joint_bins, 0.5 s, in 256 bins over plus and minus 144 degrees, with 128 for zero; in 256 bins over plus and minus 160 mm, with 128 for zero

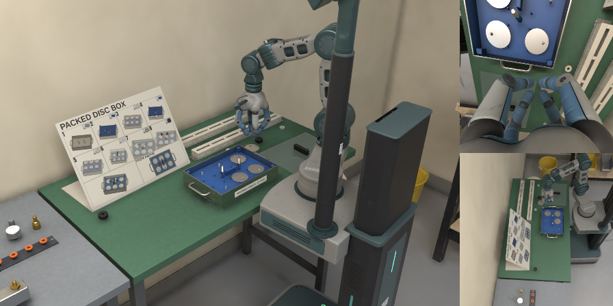R joints 69 -83 0 121 0 60 54, 408 -85 124, 0 0 -100, 76 -65 0, 19, tips 0 -19 158, 20 0 158, 0 19 158, -20 0 158. Torso joints 577. Base. Camera -650 1221 1022, 57 -64 -51, -74 -67 0

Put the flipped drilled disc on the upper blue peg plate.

128 137 136 122 128 125 130 75 128 124 127 128 128 128 128 128 128 128 128 128 128 128 128 128
